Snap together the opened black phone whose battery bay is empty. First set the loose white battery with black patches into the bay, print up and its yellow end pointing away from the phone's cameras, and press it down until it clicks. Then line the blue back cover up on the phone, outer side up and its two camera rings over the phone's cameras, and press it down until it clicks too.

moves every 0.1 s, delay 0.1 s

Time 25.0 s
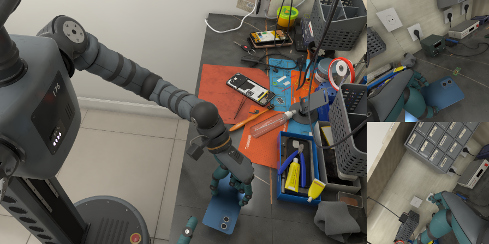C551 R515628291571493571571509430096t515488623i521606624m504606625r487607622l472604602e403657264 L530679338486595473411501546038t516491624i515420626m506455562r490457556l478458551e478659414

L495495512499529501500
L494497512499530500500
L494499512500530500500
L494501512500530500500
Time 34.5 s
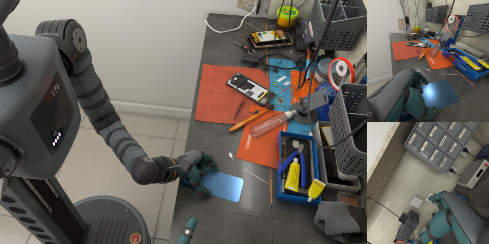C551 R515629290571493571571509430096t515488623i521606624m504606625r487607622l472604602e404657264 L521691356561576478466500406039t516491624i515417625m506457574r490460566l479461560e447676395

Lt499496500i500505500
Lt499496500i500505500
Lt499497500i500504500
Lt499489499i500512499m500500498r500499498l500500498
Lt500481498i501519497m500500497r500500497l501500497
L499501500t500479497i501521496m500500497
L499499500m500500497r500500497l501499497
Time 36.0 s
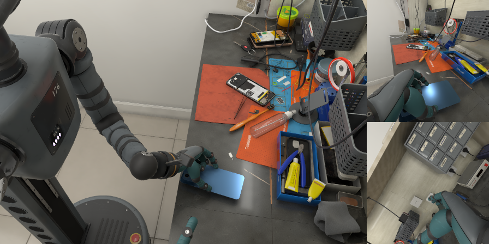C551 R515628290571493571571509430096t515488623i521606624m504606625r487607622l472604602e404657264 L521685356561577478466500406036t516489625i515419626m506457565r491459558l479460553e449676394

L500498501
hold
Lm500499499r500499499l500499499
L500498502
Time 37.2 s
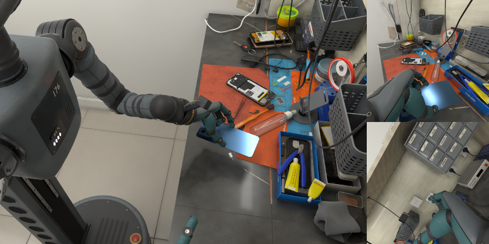C551 R515628291570493571571509430096t515488623i521606624m504606625r487607622l472604602e404658264 L533671384556577470454500411037t516489625i515419626m506455562r490458556l478458551e455673413

L522494554500506499500e497487541
L523496554500506499500e495485539
L522497554500507500500
L522498554500507500500
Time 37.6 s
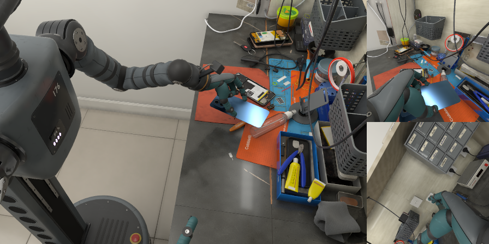C551 R515628291571493571571509430096t515488623i521606624m504606625r487607622l472604602e404657264 L544669408553577464444500417037t516489625i515419626m506455562r490458556l478458551e454667431

L522498554500507500500
L522499553500507500500
L521499550500506500500
L519500545500505500500
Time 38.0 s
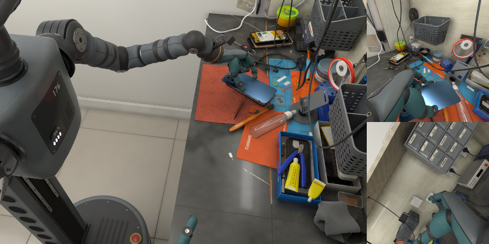C551 R515628291571493571571509430096t515488623i521606624m504606625r487607622l472604602e404657264 L554668431549577458435499424037t516489625i515419626m506455562r490458556l478458551e453659444

L515499536500505500500
L510499526500503500500
L505500514501501500500
hold
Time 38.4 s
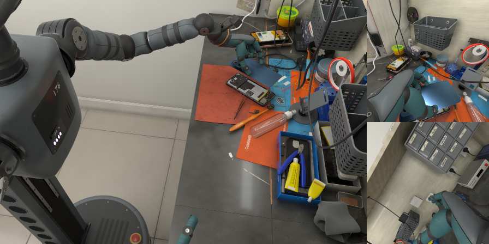C551 R515628291571493571571509430096t515488623i521606624m504606625r487607622l472604602e404657264 L560667446546577455431499428037t516489625i515419626m506455562r490458556l478458551e456652449

hold
hold
hold
hold
L498500498
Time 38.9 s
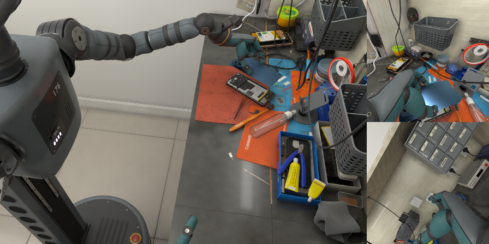C551 R515628291571493571571509430096t515488623i521606624m504606625r487607622l472604602e404657264 L561667446546577455431500428037t516489625i515419626m506455562r490458556l478458551e457652449

hold
hold
hold
L499506499e498500501
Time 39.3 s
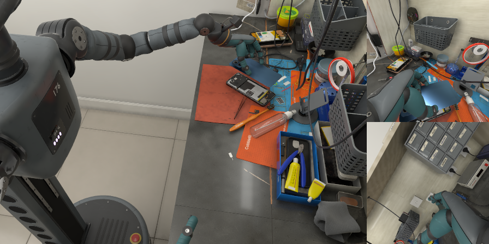C551 R515628291571493571571509430096t515488623i521606624m504606625r487607622l472604602e404657264 L560668445546577456431500428037t516489625i515419626m506455562r490458556l478458551e456652449

L499514500
L498521501
L498525500500500499500
L499526500
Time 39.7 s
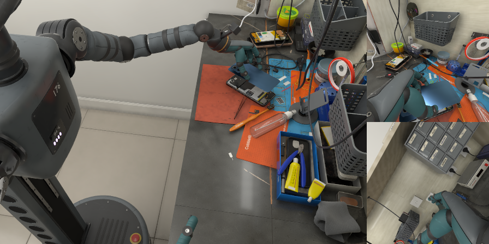C551 R515628291571493571571509430096t515488623i521606624m504606625r487607622l472604602e404658264 L560675446546577455431500428037t516489625i515419626m506455562r490458556l478458551e455653449

L499523499
L498519500
L498514500
L499506500
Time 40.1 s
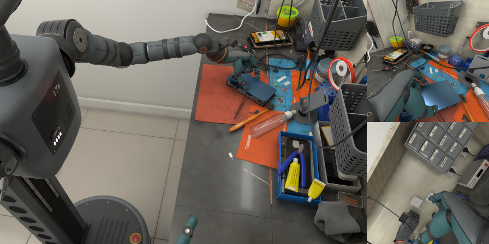C551 R515628291571493571571509430096t515488623i521606624m504606625r487607622l472604602e404658264 L560685446546577455431500428037t516489625i515419626m506455562r490458556l478458551e454657446

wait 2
L499499499
hold
L500501500
L500502500
L499502499
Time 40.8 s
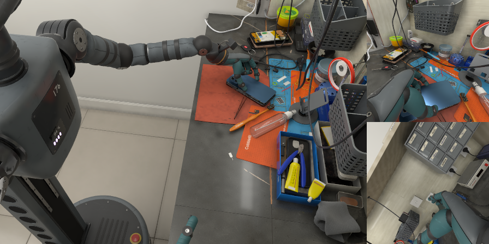C551 R515628291571493571571509430096t515488623i521606624m504606625r487607622l472604602e404658264 L560686446546577456431500428037t516489625i515419626m506455562r490458556l478458551e454657446

L499502499
L499503500
L499502500
L499501500
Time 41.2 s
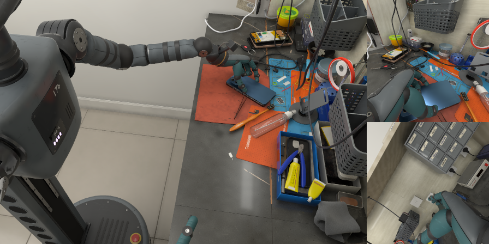C551 R515628291571493571571509430096t515488623i521606624m504606625r487607622l472604602e404658264 L560688446546577456431500428037t516489624i515420626m506455562r490458556l478458551e454658445

L499501500
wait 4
L499499500
hold
hold
L499498500t501482498i502518497m500500501l500500501
Lt500490499i501509499m500501505r500501504l501501503
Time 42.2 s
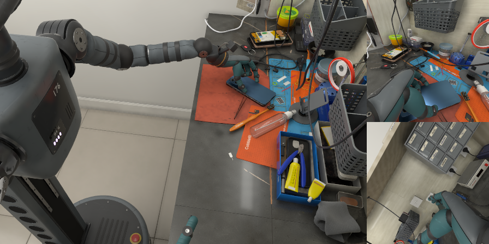C551 R515628291571493571571509430096t515488623i521606624m504606625r487607622l472604602e404658264 L560688446546577456431500428037t516489624i515419626m506455562r490458556l478458551e454658445

L499498500t499500500i500498500m500502510r500502508l501502507
L499498500t499504500i499494500m500500508r500502508l500502504
L499496500m500500506l500501502
L499495500t500504500m500500503l500500502
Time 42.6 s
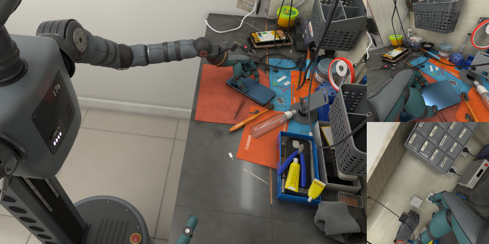C551 R515628291571493571571509430096t515488623i521606624m504606625r487607622l472604602e404658264 L560688446546577456431500428037t515490624i515418626m506457571r490460563l479460556e454658445

L499494499r500500502
L499493499t500501500
Lt500499500l500500502
Lt500499500
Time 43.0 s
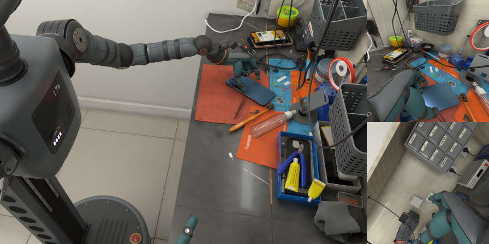C551 R515628291571493571571509430096t515488623i521606624m504606625r487607622l472604602e404658264 L560685446546577456431500428043t515493624i515414626m506457574r490460566l478460558e454657446

hold
Ll501501501
L499499499500501501500t500498500i500502500
L500499499504501505500t500493500i500507500
L500499498509500509500t500489500i500511500
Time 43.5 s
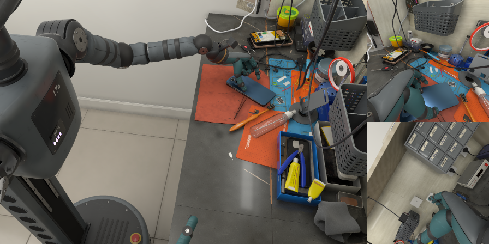C551 R515628291571493571571509430096t515488623i521606624m504606625r487607622l472604602e404658264 L560685446546577455430500428042t515492624i515414626m506457574r490460566l479461560e454657446

L500498498510500510500t500489500i500511500
L501498498510501510500t500500499i501502500
L501499498511501511500t500493499i501508499m500500499r500500499l500500499
L500499497510500510500t500499500i500503500m500500501r500499500
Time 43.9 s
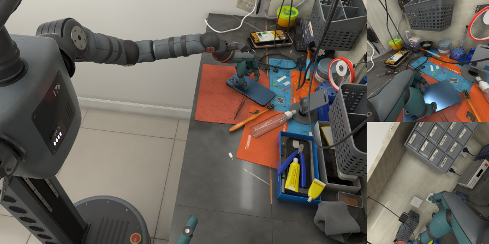C551 R515628291571493571571509430096t515488623i521606624m504606625r487607622l472604602e404658264 L561685445533588467430500429026t515482624i515425626m506457574r490460566l479461560e460654446

L499500498506500506500t500497501
L499502499t500498500i500503500m500500501
L499504499t501490499i501511498m500500498r500500498l500500499
L499504499t500499500i500500499m500499500r500501500l500500501
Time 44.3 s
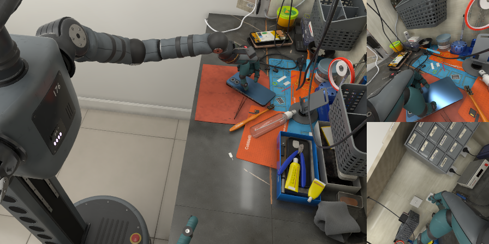C551 R515628291571493571571509430096t515488623i521606624m504606625r487607622l472604602e404658264 L560686445524594476430500429023t515480625i515428626m506457574r490459566l479461559e464652444

L499504500i500496500l500500501
L499503500m500500501r500500501
hold
hold
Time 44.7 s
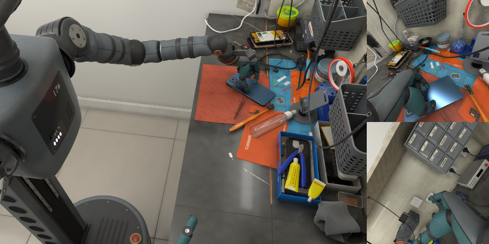C551 R515628291571493571571509430096t515488623i521606624m504606625r487607622l472604602e404658264 L561688445524594475430500429020t515477624i516428625m506456574r490460566l479461560e464653444

L499504500
L499505500t499503500
L498508499500499500500i499500500
L498510499
L498513499
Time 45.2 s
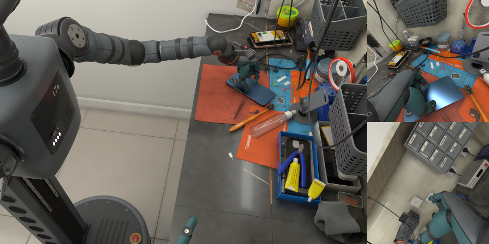C551 R515628291571493571571509430096t515488623i521606624m504606625r487607622l472604602e404658264 L561688445525594475430500429021t515478624i516428625m506457574r490460566l479461560e464653444

L498516499t500501500
L498517499t500495500i500504500m500500499r500500499l500500499
L497518499t501489499i501509499m500500497r500500497l501500497
L498518499t501484497i502515497
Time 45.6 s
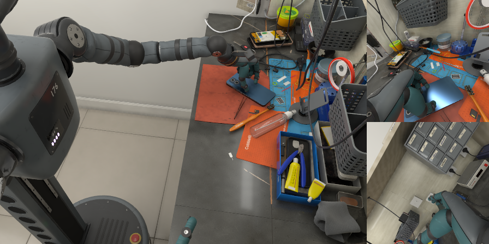C551 R515628290571493571571509430096t515488623i521606624m504606625r487607622l472604602e404658264 L561688445526593475430501428021t515479624i515429625m506457574r490460566l479461560e464653443

Li501513497m500500497r500500497
Lt499490498i500503499m500500497r500500497l501500497
Lt498504502i498487503m500500502r500500502l500500502
L501517501t497505502m500500502l500500502
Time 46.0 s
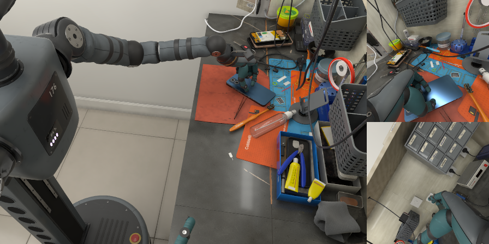C551 R514628290571493571571508430096t515488623i521606624m504606625r487607622l472604602e404658264 L560688445525593474430499429011t517475623i517442622m507457570r490460562l479461556e464653443

Lt497505502m500499503l500500502
L499517499t497504501i499491501m500500502r500500502l500500502
L499514498i499491501
L498509498t497504501i499491501m500500502
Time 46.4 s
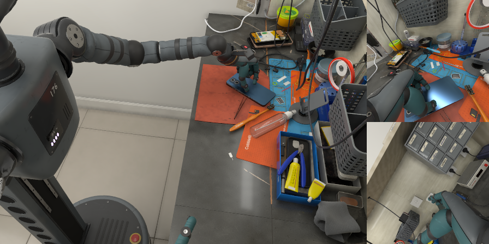C551 R514628291571493571571509430096t515488623i521606624m504606625r487607622l472604602e404658264 L561688445526593475430500429019t516478624i516432625m507456573r490460565l479461558e464653443

L498505498i499492501
L499502499t496505501
hold
L498502499
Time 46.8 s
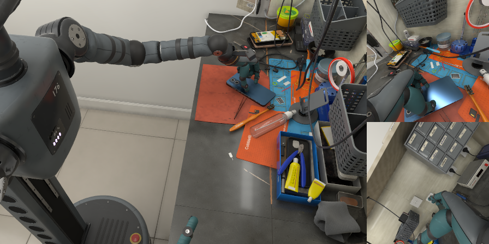C551 R515629291571493571571509430096t515488623i521606624m504606625r487607622l472604602e404658264 L561688445525594475430500428022t515478625i515425626m507456575r491460566l479461560e464653443

Li500502500
Lt498505500i500504499
L497502500t499508500i501502500
L497498500t499515499i500494499
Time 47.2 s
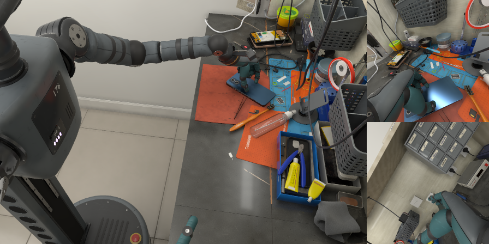C551 R515628291571493571571509430096t515488623i521606624m504606625r487607622l472604602e404658264 L561688445525594475430500428023t514478625i515425625m507456575r491460566l479461560e464653443

L498493500t499522499i500488500
L499485500t501517499i500487500
L499480499t501506500i500491500
L495476498499500499500t501498500
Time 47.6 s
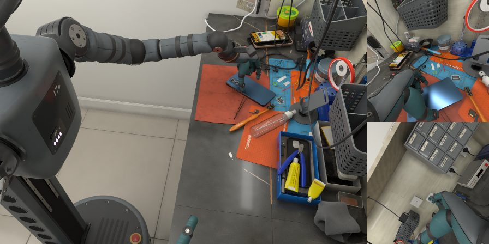C551 R515628291571493571571509430096t515488623i521606624m504606625r487607622l472604602e404658264 L560683445525594476430500428050t514499624i515413626m507456575r491460566l479461560e464652444

L490472497497500497500t501496500
L480467495494500494500
L470464492491500491500
L461470489489500488500
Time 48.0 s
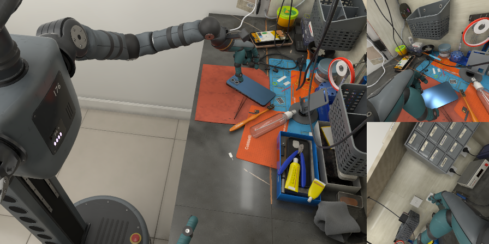C551 R515628291571493571571509430096t515488623i521606624m504606625r487607622l472604602e404658264 L554670443531590470430500428047t515496624i515411625m507456575r491460566l479461560e460651448

L456478487487500487500
L455486486486501487500
L457492487486501487500
L464495490489500489500
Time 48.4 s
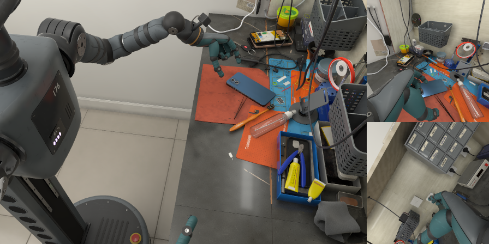C551 R515628291570493571571509430096t515488623i521606624m504606625r487607622l472604602e404657264 L536661437547575454430500428047t515496624i515411625m507456575r491460566l479461560e440657450

L473495493492500492500
L485497496495500495500
hold
hold
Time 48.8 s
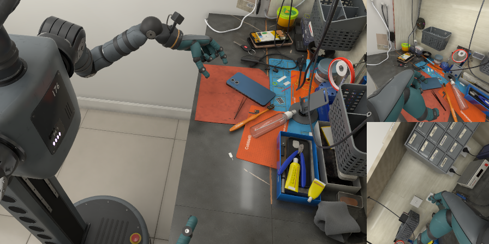C551 R515628291571493571571509430096t515488623i521606624m504606625r487607622l472604602e404658264 L527659434555564447431500428047t515496624i515411625m507456575r491460566l479461560e425663443

hold
hold
hold
hold
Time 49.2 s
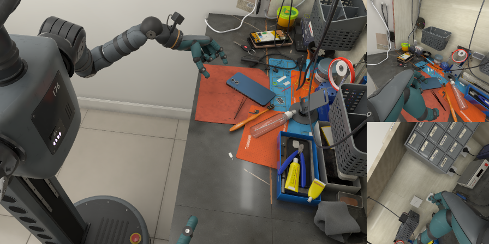C551 R515628291571493571571509430096t515488623i521606624m504606625r487607622l472604602e404658264 L527659434555564447430500428047t515496624i515411625m507456575r491460566l479461560e425663443

hold
hold
hold
hold
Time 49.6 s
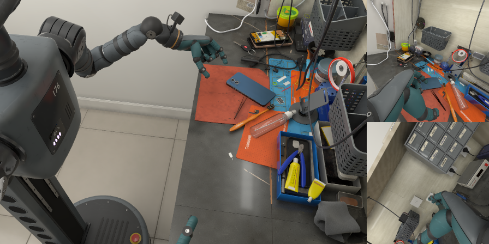C551 R515628291571493571571509430096t515488623i521606624m504606625r487607622l472604602e404658264 L527659434555564447430500428047t515496624i515411625m507456575r491460566l479461560e425663443

done
